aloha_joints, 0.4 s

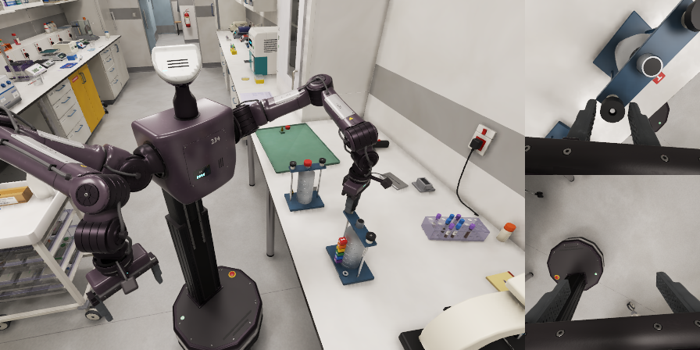R joints 15 133 -9 131 -66 37 130, 324 -378 314, 0 0 -100, 0 -100 0, 110. L joints 122 48 -126 92 -79 21 129, 518 309 242, 0 0 -100, -1 -100 0, 40. Torso joints 862. Base. Camera 773 -422 901, -55 59 -59, 73 68 -1
[2.136, 0.837, -2.194, 1.602, -1.374, 0.362, 2.243, 0.36, 0.263, 2.328, -0.153, 2.290, -1.154, 0.640, 2.266, 1.00, 0.862, 0.000, 0.000, 0.000]

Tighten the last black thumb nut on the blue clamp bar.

[2.136, 0.836, -2.194, 1.599, -1.375, 0.364, 2.240, 0.21, 0.263, 2.328, -0.153, 2.290, -1.154, 0.640, 2.266, 1.00, 0.862, 0.000, 0.000, 0.000]
